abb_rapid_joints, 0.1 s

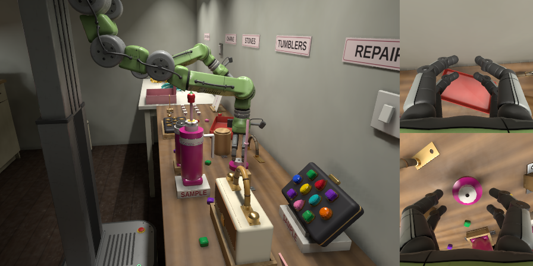R joints 3 14 48 19 151 96 -102, 582 -224 66, 0 0 -100, -35 -94 0, 86, tips 18 -51 146, 18 51 147, -18 51 147, -18 -51 147. L joints 3 -7 50 67 28 -76 103, 679 200 240, 71 -7 -70, -9 -100 0, 30, tips 18 23 147, 18 -23 147, -18 -23 147, -18 23 147. Torso joints 830. Base. Camera 272 -1171 513, 15 93 -35, 99 -16 0
T_ROB_R: MoveAbsJ [3.0,14.1,47.7,18.5,150.8,96.3,-101.8], vmax, fine, tool0;
T_ROB_R: g_MoveTo 85.6;
T_ROB_R: Set_thumb [18.4,-51.0,146.4];
T_ROB_R: Set_index [18.4,50.6,146.8];
T_ROB_R: Set_middle [-18.4,50.6,146.8];
T_ROB_R: Set_ring [-18.4,-50.7,146.8];
T_ROB_L: MoveAbsJ [2.6,-7.2,49.6,67.2,27.6,-76.0,103.4], vmax, fine, tool0;
T_ROB_L: g_MoveTo 29.9;
T_ROB_L: Set_thumb [18.4,23.0,146.9];
T_ROB_L: Set_index [18.4,-22.9,146.6];
T_ROB_L: Set_middle [-18.4,-23.0,146.8];
T_ROB_L: Set_ring [-18.4,23.1,146.6];
Set_torso [829.8];
Set_base [0.0,0.0,0.0];

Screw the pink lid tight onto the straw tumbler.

T_ROB_R: MoveAbsJ [3.0,14.7,46.6,18.4,151.1,95.6,-101.6], vmax, fine, tool0;
T_ROB_R: Set_thumb [18.4,-51.1,146.3];
T_ROB_R: Set_index [18.4,50.5,146.8];
T_ROB_R: Set_middle [-18.4,50.5,146.8];
T_ROB_R: Set_ring [-18.4,-50.6,146.8];
T_ROB_L: Set_thumb [18.4,23.1,147.0];
T_ROB_L: Set_middle [-18.4,-23.1,146.8];
T_ROB_L: Set_ring [-18.4,22.3,146.9];
Set_base [0.1,-0.1,0.0];
